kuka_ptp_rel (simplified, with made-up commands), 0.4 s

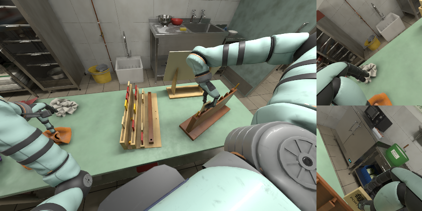R joints 111 97 -117 119 -109 132 -22, 272 -401 244, -7 -1 -100, -99 -15 7, 3, tips 13 32 104, 20 48 105, 5 47 106. L joints 43 -9 15 122 55 -159 59, 485 199 238, 0 0 -100, -100 0 0, 81, tips 13 10 103, 18 -89 104, 3 -90 105. Torso joints 281. Base. Head -29 46. Camera 108 -41 605, 55 -33 -77, -48 -88 4

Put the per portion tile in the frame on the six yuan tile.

R: PTP_REL {A1 -2.49, A2 -0.77, A3 0.08, A4 0.06, A5 0.92, A6 -3.70, A7 2.12}
R: GRIP(0.0)
L: PTP_REL {A1 -0.01, A2 0.00, A3 -0.08, A4 -0.03, A5 -0.05, A6 0.04, A7 0.03}
